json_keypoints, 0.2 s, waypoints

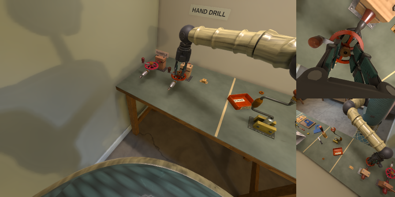R 830 178 909, 1 0 -100, 21 -98 0, 33. Base. Camera 121 37 1389, 60 32 -73, 47 -88 0
{"arm": {"points": [829.0, 178.0, 1029.2, 824.2, 204.0, 909.1, 835.4, 151.9, 909.2]}, "base": [0.0, 0.0, 0.000]}

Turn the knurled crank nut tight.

{"arm": {"points": [828.8, 178.1, 1029.4, 833.0, 196.1, 909.4, 826.1, 159.5, 909.5]}, "base": [0.3, 0.0, -0.001]}
